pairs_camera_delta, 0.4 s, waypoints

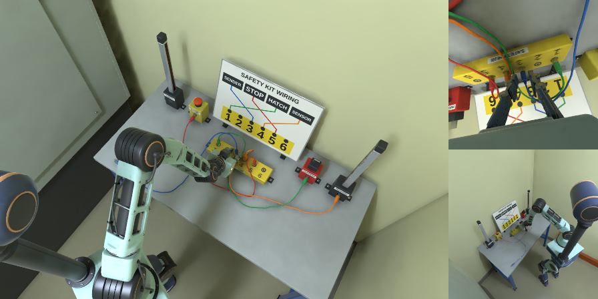R 41 18 1333, 36 -22 91, -85 -48 22, 29. Base. Camera 2088, 1 -46 -89

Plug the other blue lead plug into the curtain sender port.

position x=-54 y=+18 z=-98 rotation rx=-1.3 ry=-1.1 rz=-2.8
